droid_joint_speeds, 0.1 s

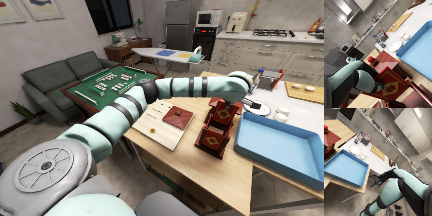R joints 93 103 -48 131 -129 120 -146, 379 -323 427, -1 0 -100, 92 -40 -1, 81, tips 13 -10 103, 18 89 104, 3 90 105. L joints 86 31 -64 87 76 -100 103, 590 7 246, 7 -1 -100, -100 0 -7, 0, tips 13 -33 104, 18 -45 105, 4 -46 104. Torso joints 259. Base. Head 33 38. Camera 123 45 610, 59 43 -68, 54 -84 -6

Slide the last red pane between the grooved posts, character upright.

[0.00, 0.00, 0.00, 0.00, 0.00, 0.00, 0.00, 0.00, 0.000, 0.000, 0.000, 0.000, 0.000, 0.000, 0.000, 0.000, 0.000, -0.13, -0.07, -0.07, -0.05, -0.20, 0.14, -0.02, 1.00, 0.000, 0.000, 0.000, 0.000, 0.000, 0.000, 0.000, 0.000, 0.000, 0.000, 0.000, 0.000, 0.00, 0.00, 0.00]
